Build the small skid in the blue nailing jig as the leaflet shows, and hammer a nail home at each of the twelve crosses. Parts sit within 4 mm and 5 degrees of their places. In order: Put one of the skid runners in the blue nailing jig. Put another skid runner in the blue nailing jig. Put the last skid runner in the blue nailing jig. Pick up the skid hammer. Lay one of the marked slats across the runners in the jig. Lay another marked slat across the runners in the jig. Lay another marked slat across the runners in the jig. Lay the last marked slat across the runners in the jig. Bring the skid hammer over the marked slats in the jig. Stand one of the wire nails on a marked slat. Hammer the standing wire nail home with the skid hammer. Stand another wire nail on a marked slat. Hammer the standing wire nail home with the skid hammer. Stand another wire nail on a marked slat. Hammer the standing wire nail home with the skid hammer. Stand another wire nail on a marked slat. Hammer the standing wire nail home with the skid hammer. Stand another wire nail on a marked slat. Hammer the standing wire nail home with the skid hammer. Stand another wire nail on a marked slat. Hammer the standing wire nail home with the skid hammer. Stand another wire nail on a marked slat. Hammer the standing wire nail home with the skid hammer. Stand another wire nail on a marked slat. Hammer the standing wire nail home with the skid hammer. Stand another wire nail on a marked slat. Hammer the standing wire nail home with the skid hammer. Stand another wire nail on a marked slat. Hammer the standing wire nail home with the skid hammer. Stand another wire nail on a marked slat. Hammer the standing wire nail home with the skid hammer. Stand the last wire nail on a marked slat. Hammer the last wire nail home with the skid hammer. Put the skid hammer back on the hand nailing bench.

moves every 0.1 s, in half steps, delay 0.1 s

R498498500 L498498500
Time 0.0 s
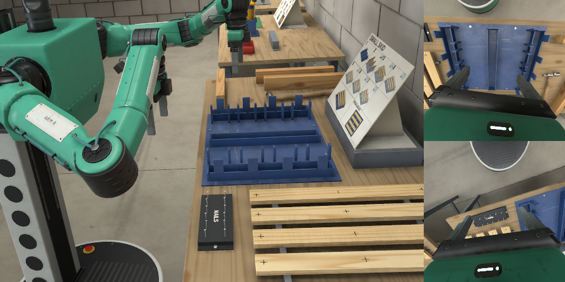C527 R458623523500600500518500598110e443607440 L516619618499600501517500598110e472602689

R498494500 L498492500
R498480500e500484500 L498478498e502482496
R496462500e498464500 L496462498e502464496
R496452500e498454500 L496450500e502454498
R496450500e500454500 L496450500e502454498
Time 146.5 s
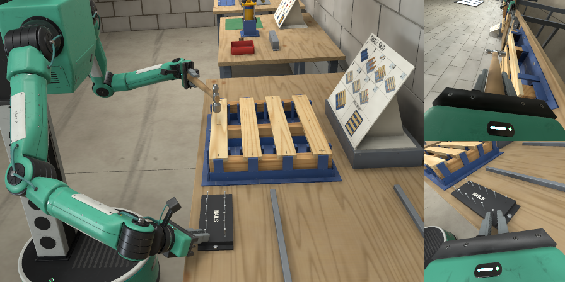C527 R486682478565545561569500427014e375646499 L477648674536498407501600498032e367668742

R498496504
hold
R498496502
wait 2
R498496504
R498496506
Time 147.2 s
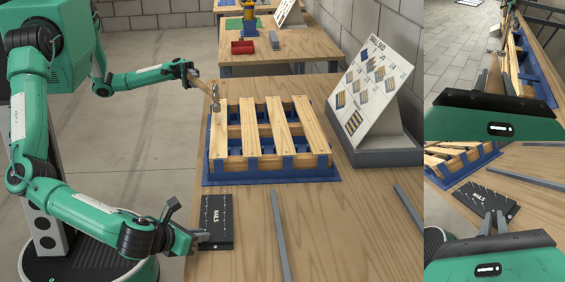C527 R486681478565545561569500427014e375646499 L477648674536498407501600498032e367668742

hold
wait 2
R498498502
R498498504
hold
hold
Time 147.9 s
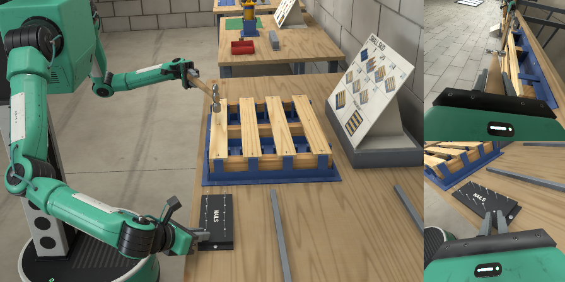C527 R486682479565545561569500427014e375646499 L477648674536498407501600498032e367668742

hold
R498498500
hold
R498496500
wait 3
R498496500
R498496498
R498492498
R498486500
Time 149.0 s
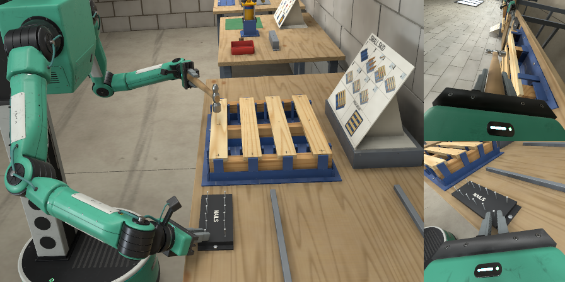C527 R486681479565545561569500427014e375646499 L477648674536498407501600498032e367668742

R498488502
hold
hold
R498502502
R498504502e508506508
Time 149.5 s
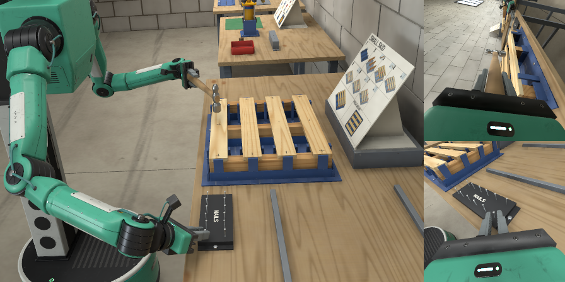C527 R486680478565545561569500427014e375645498 L477648674536498407501600498032e367668742

R498504502
R498502502
R498500502
hold
hold
R498496502500500500497
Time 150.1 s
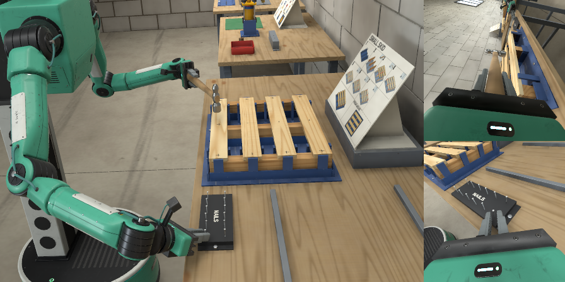C527 R486682478565545561569500427014e375646500 L477648674536498407501600498032e367667742

hold
R498496502500500500497
hold
R498496502500500500497
hold
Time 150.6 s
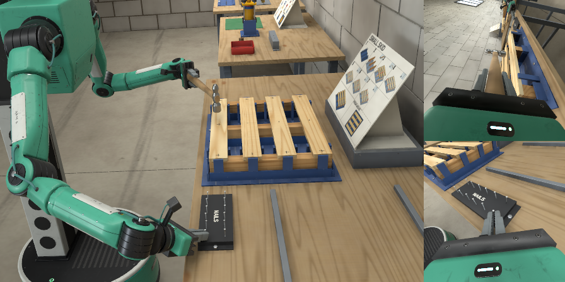C527 R486682478565545561568500427005e375646500 L477648674536498407501600498032e367667742

hold
hold
hold
R498498502500500500508
hold
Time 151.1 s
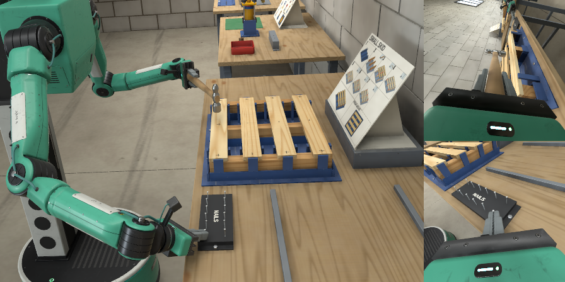C527 R486681478565545561569500427001e375646499 L477648674536498407501600498032e367667742

hold
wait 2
R498492502
R498484502500500500508
R498476500
R498470500
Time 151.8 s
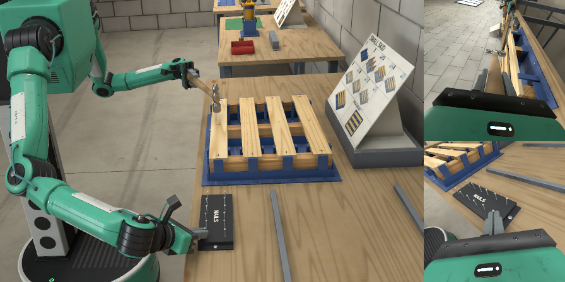C527 R486680479565545561568501427002e375646499 L477648674536498407501600498032e367667742

R498456502
R498440506 L498494506
R500422518 L499486528492500496500
R503410536 L500480556490498496500
R504418562500496498500e482498496 L498472584490498496500
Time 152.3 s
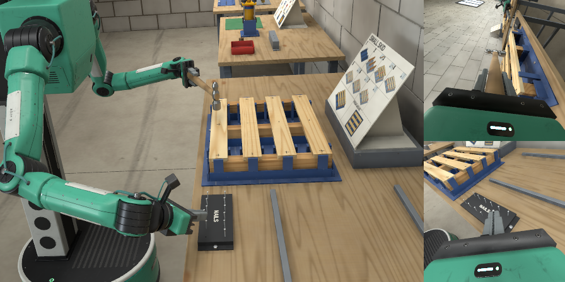C527 R487665481565546561568501427002e372643496 L477647678536496407502600496032e367667743

R504440586500492498500e488510506 L501468600488496496500
R505468600500490498500e492516514 L503466606488496496500
R505488606502488498500e496518518 L501466606488496496500
R505496610502488500500e503520520 L501466606490498494500
R505498608500488500500e506520518 L501468602490498494500
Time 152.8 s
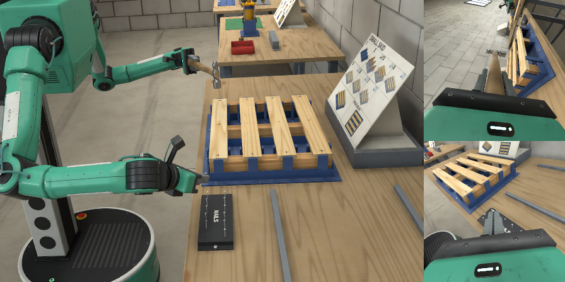C527 R488654505560545566574500433002e368645497 L478639705538489408504599490032e366663750

R505498608500488500500e508520518 L502472584490496496500
R505500608500488500500e513520520 L500478562490496498500
R505498608502488498500 L499486532
R505498608502488498500 L498492510
R503500606500488500500
